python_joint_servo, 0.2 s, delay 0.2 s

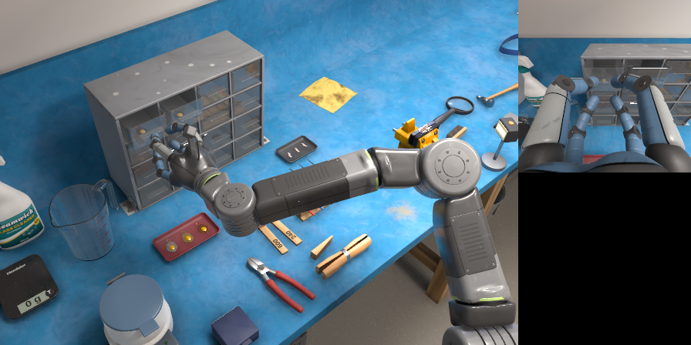R joints -102 -51 -94 103 36 -64 56, 640 -325 274, 71 -70 -5, -52 -48 -71, 32, tips 0 -24 147, 24 0 147, 0 24 147, -24 0 147. Camera 359 404 936, 8 -70 -70, -99 -12 0
arm.servo_j([-1.785, -0.894, -1.645, 1.791, 0.620, -1.121, 0.975])
arm.gripper.move(0.032)
arm.move_thumb(0.000, -0.024, 0.147)
arm.move_index(0.024, 0.000, 0.147)
arm.move_middle(0.000, 0.024, 0.147)
arm.move_ring(-0.024, 0.000, 0.147)

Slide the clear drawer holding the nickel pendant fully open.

arm.servo_j([-1.816, -0.916, -1.674, 1.747, 0.600, -1.103, 0.970])
arm.move_index(0.024, 0.000, 0.146)
arm.move_middle(0.000, 0.024, 0.146)
arm.move_ring(-0.024, 0.000, 0.146)
